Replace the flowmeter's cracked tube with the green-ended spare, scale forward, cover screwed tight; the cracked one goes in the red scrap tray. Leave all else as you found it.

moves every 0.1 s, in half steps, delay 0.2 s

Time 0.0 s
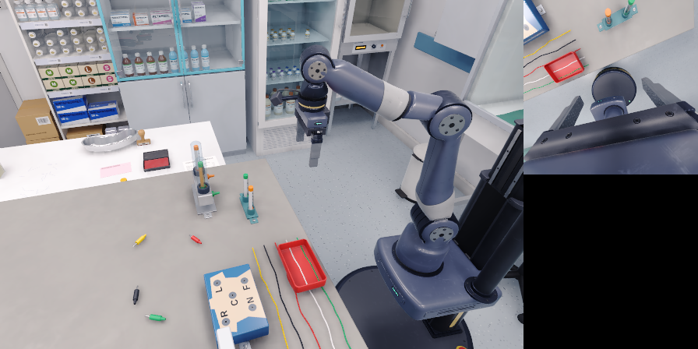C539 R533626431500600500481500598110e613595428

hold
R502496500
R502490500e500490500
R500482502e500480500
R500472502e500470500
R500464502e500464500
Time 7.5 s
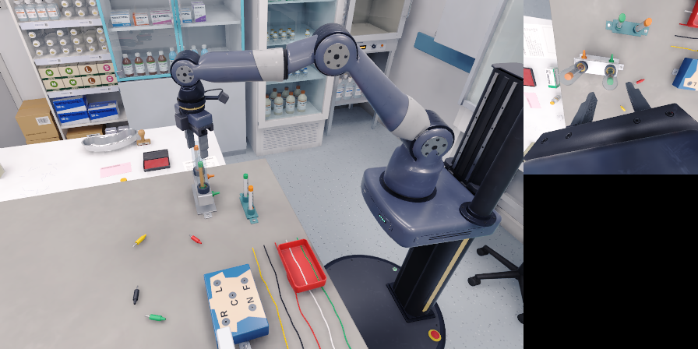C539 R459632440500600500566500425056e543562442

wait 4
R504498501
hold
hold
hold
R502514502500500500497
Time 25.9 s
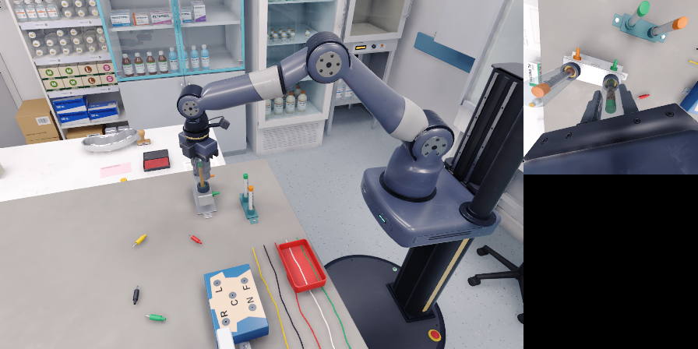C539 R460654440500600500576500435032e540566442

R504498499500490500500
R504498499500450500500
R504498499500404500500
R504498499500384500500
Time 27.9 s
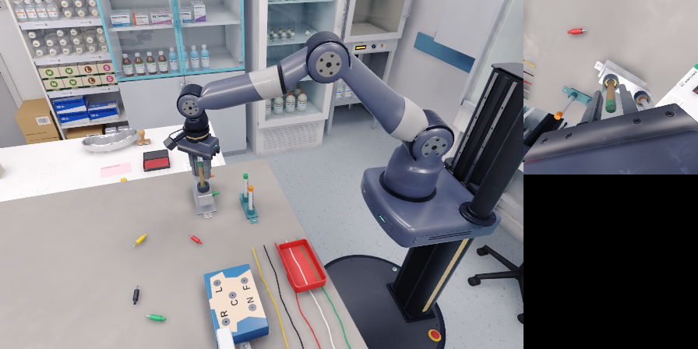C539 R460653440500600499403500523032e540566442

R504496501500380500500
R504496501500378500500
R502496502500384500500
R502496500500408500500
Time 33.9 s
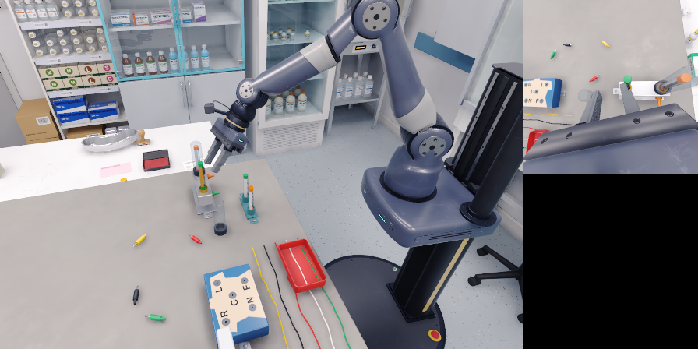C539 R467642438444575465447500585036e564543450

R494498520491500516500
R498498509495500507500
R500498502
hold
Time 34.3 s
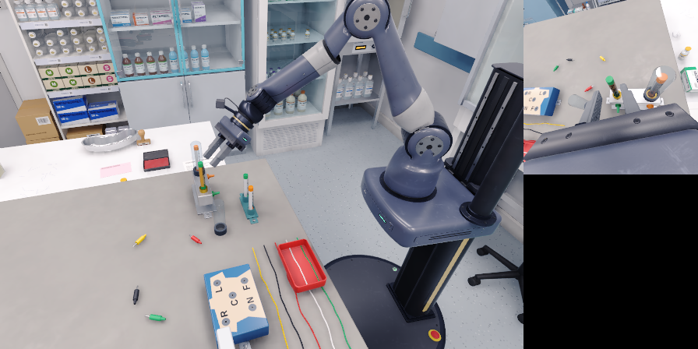C539 R466643444435565460447500585036e562545455

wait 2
R493506495
R483514489
R477522487
R474522485
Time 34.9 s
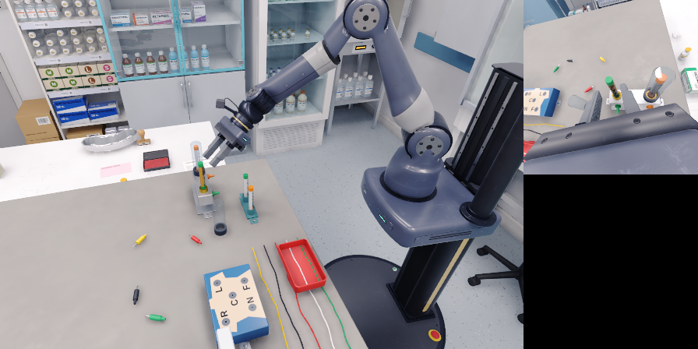C539 R464644443435565460447500585036e560546454

R478520486
R486514491500500502473
R495506495
hold
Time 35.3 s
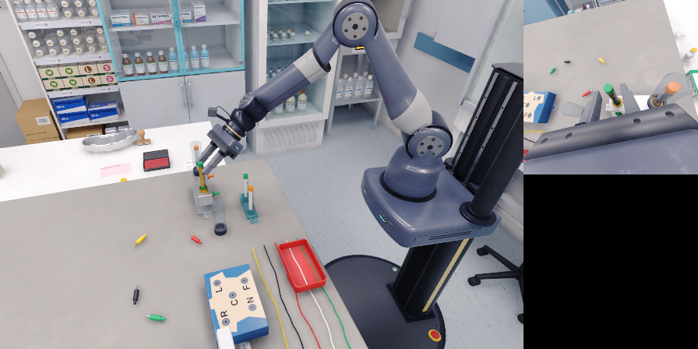C539 R459649440435565460447500585036e555550454

hold
hold
R500498502
R500496502
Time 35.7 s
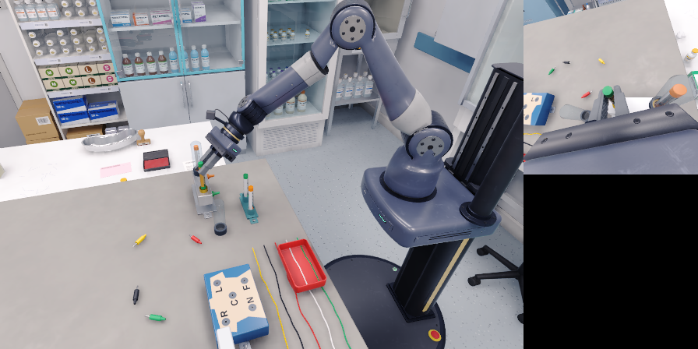C539 R459649439435564460447500585014e555550453

R502480502
R504464499
R507456496498500498500
R513458493494502493500
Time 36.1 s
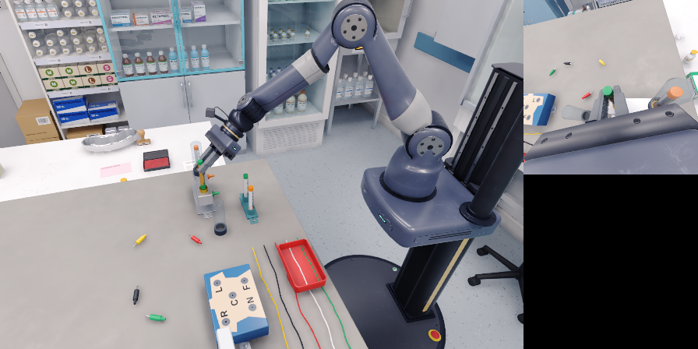C539 R459645439435564460447500585014e557548453

R527478484488508484500
R542498470482516475500
R563510453476524465500
R581514441469530454500
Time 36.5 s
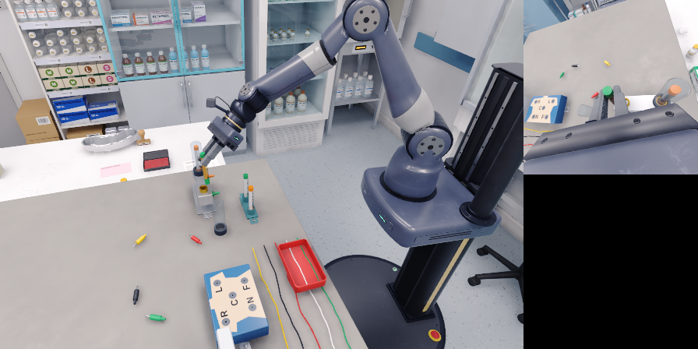C539 R464640436440568458453512588014e562544451

R592518434467534446500
R597520431468538442500
R601520430470542439500
R603520428472544439500
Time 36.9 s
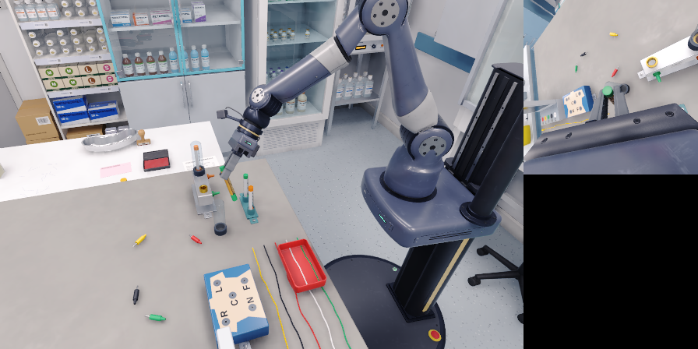C539 R483644422457578455488545589014e569539445

R603520428476546438500
R603524428477548435500
R598534433481550433500
R592550436484552430500
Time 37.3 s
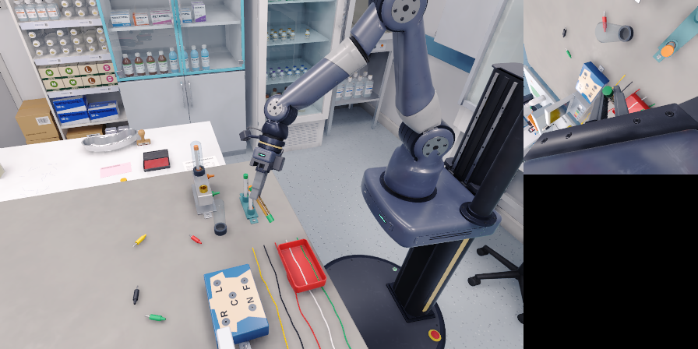C539 R505649406478584451540554574014e574536440

R578568445490550430500
R568582456493548434500
R550578468497542443500
R536566478500532455500
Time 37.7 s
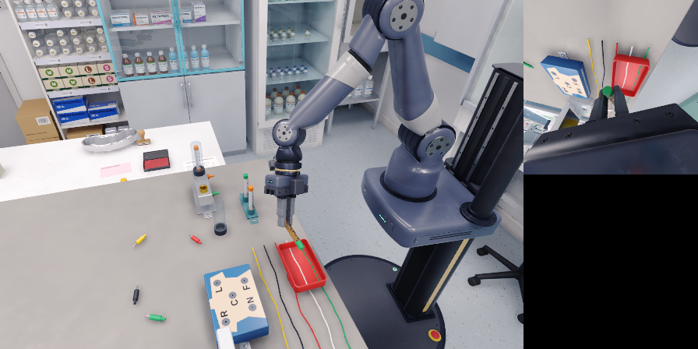C539 R523663394503585448585525546014e566542433

R522546487500522471500
R513526493500514484500
R508512498500508492500
R504506499501502496500
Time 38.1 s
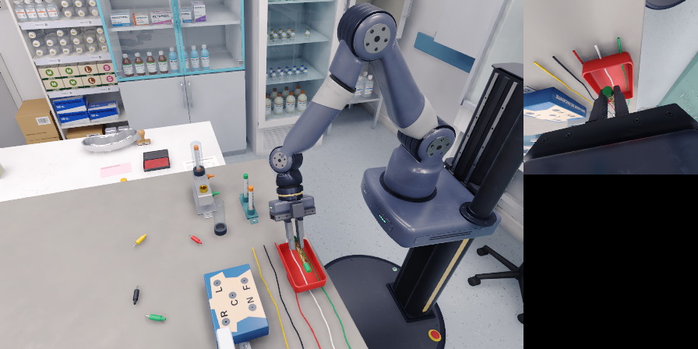C539 R528674390515583446596502529014e556549430

hold
hold
hold
hold
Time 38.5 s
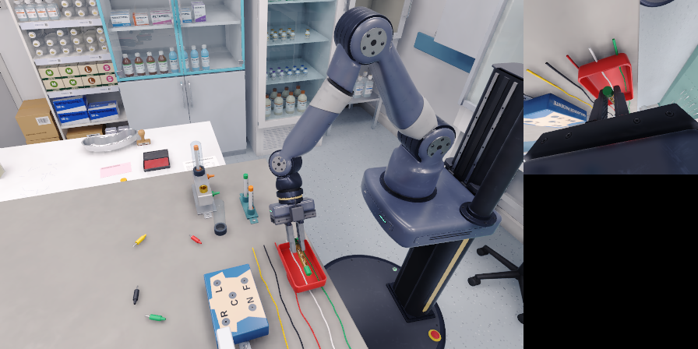C539 R528675390516583447596500528014e555550430

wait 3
R500510502
R502522502
R502528502498498500500
R502526502
R500518500
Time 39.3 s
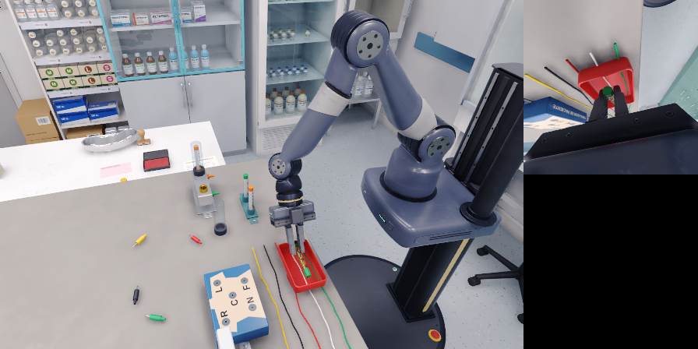C539 R529679390516583446596500529014e553553429

R502514500500500500515
R502508502
hold
hold
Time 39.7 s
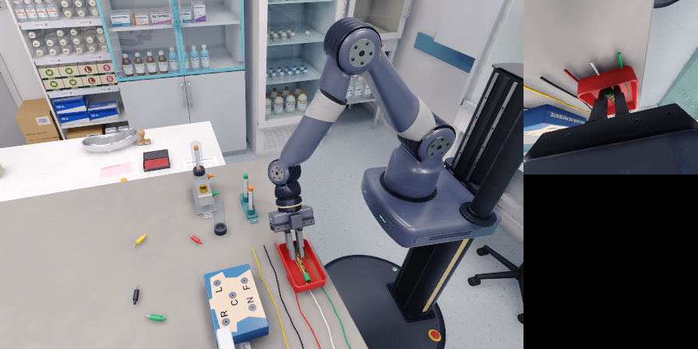C539 R529683390516583446596500529023e550556429

R500496502
R500480502
R500460502500498502507
R498438509503490505500
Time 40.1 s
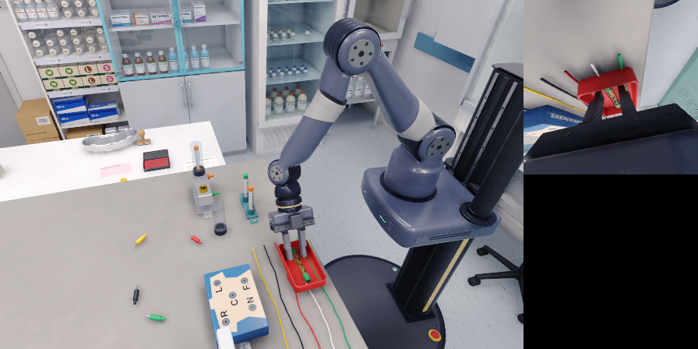C539 R528681390516583446596500529029e551554429

R494422518505482513500
R484410530508466525500
R475410545511452532500
R466420559516442533500
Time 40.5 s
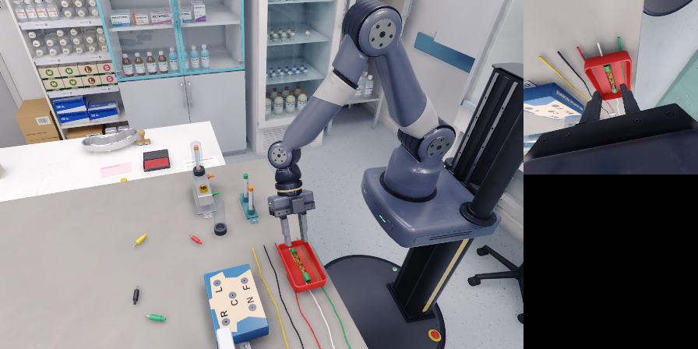C539 R526665393515586452590509543036e563544432

R459436571518438533500
R449464583517436531500
R442486595519434529500
R439500600518436525500
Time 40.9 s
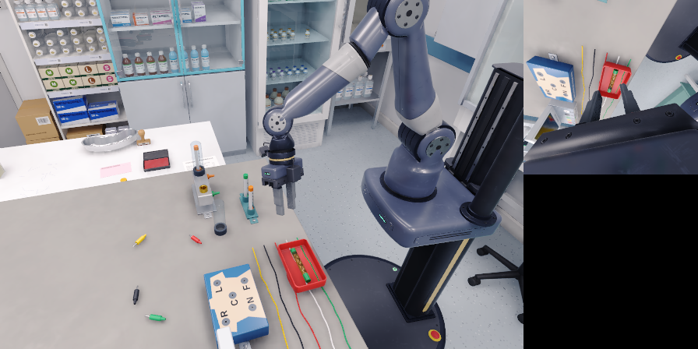C539 R517651408510594468556521580036e572538437

R435506603519436522500
R436508605521436520500
R442508597520440516500
R450506585519446512500
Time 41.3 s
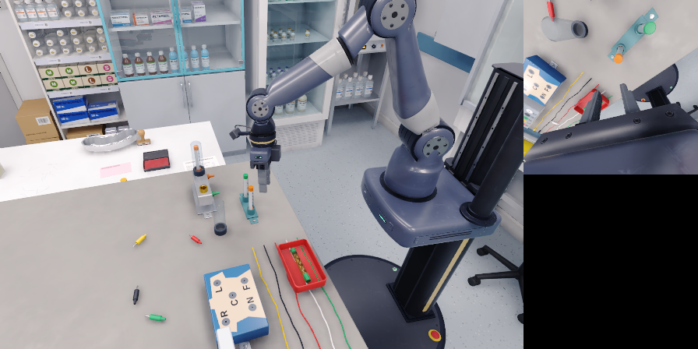C539 R503652430505599486509514599036e567541441

R458506569516456509500
R472504547511470504500
R484502528507482503500
R493500514505490503500
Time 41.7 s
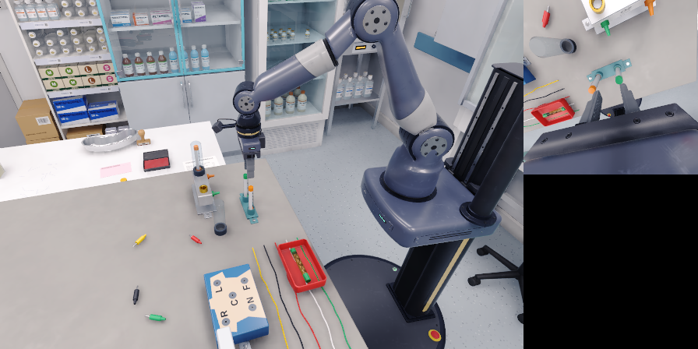C539 R494653446501600498475502597036e562544445

R497500507
hold
R502500500500500500500
hold
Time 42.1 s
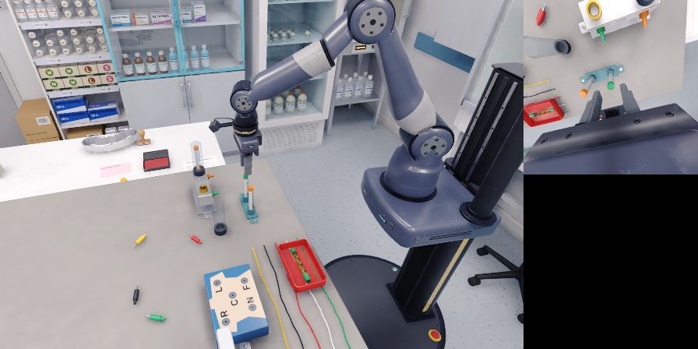C539 R492653448500600500471500596036e561545445

hold
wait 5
R502516500
R500536500
R498552502
